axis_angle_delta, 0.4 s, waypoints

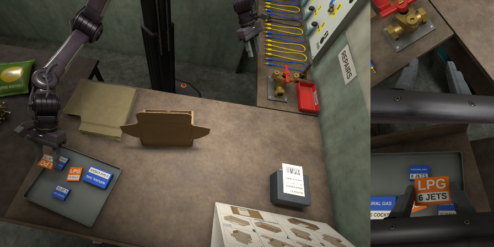R 308 -794 133, 36 -55 -76, -84 -55 1, 55. L 443 151 185, 62 0 -79, 0 -100 0, 44. Base. Camera 798 -597 857, -35 33 -87, 65 76 3

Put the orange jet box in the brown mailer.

right position: 0.5 14.1 -0.4; rotation: -0.01 -0.08 1.00 4.4; gripper: 5.3
left position: 0.0 0.0 0.0; rotation: -0.97 0.06 -0.22 0.1
base: 0.0 0.0 0.0
